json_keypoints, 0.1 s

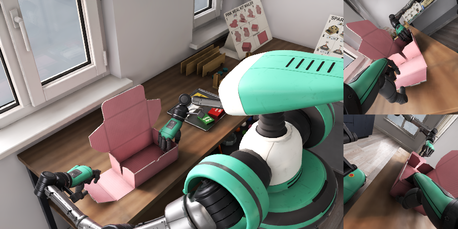R 489 -114 26, -13 12 -98, 3 99 12, 4, tips 15 36 123, 21 55 124, 4 55 121, -12 55 120, -27 58 109. L 571 237 49, 4 -29 -96, -12 95 -29, 23, tips 14 -17 107, 17 -67 108, 7 -43 74, -10 -40 66, -21 -39 60. Base. Camera -190 661 998, 53 -60 -60, -76 -66 -1
{"right": {"points": [504.9, -128.3, 144.4, 488.4, -125.7, 25.0, 489.2, -101.8, 27.8], "thumb": [15.1, 36.2, 123.4], "index": [21.0, 55.4, 123.5], "middle": [4.1, 55.2, 120.9], "ring": [-11.6, 54.8, 119.5], "little": [-27.3, 58.3, 109.0]}, "left": {"points": [566.2, 271.7, 164.0, 568.3, 257.1, 43.0, 573.4, 216.3, 55.7], "thumb": [14.1, -17.2, 106.8], "index": [17.2, -67.3, 107.7], "middle": [6.6, -43.0, 74.0], "ring": [-9.6, -40.4, 66.1], "little": [-21.3, -39.1, 59.6]}, "base": [0.0, 0.0, 0.000]}

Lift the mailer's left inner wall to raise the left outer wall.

{"right": {"points": [505.7, -124.7, 143.7, 489.4, -118.9, 24.5, 490.0, -99.1, 27.1], "thumb": [13.2, 62.4, 111.4], "index": [20.0, 46.4, 119.5], "middle": [4.6, 50.1, 117.9], "ring": [-11.6, 54.2, 119.1], "little": [-27.2, 58.7, 108.3]}, "left": {"points": [563.3, 260.8, 165.2, 565.0, 242.3, 45.0, 569.5, 205.7, 57.0], "thumb": [16.0, -19.6, 106.4], "index": [17.2, -62.3, 107.7], "middle": [6.6, -43.0, 74.1], "ring": [-9.7, -40.4, 66.7], "little": [-21.1, -38.9, 60.1]}, "base": [0.1, -0.1, 0.000]}
